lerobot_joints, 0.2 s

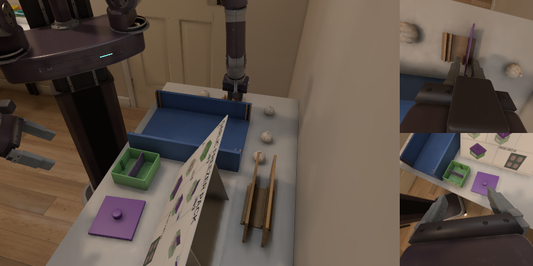R joints 22 46 1 124 67 46 16, 391 -165 245, 10 67 -73, 98 -19 -4, 94. L joints 53 66 15 95 94 -17 -13, 232 526 49, -21 21 -95, 71 71 0, 30. Torso joints 853. Base. Camera 1029 -83 751, -65 36 -67, 49 87 -2
{"right_j1.pos": 22.5, "right_j2.pos": 45.9, "right_j3.pos": 0.7, "right_j4.pos": 124.0, "right_j5.pos": 67.1, "right_j6.pos": 45.9, "right_j7.pos": 15.9, "right_grip.pos": 100, "left_j1.pos": 53.2, "left_j2.pos": 66.5, "left_j3.pos": 14.5, "left_j4.pos": 94.9, "left_j5.pos": 94.4, "left_j6.pos": -17.1, "left_j7.pos": -13.3, "left_grip.pos": 32, "t1.pos": 853.1, "forward.pos": 0.0, "left.pos": 0.0, "turn_left.pos": 0.0}

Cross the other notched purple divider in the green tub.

{"right_j1.pos": 22.5, "right_j2.pos": 45.9, "right_j3.pos": 0.7, "right_j4.pos": 124.0, "right_j5.pos": 67.1, "right_j6.pos": 45.9, "right_j7.pos": 15.9, "right_grip.pos": 100, "left_j1.pos": 53.2, "left_j2.pos": 66.5, "left_j3.pos": 14.5, "left_j4.pos": 95.0, "left_j5.pos": 94.5, "left_j6.pos": -17.1, "left_j7.pos": -13.4, "left_grip.pos": 0, "t1.pos": 853.1, "forward.pos": 0.1, "left.pos": 0.2, "turn_left.pos": 0.0}
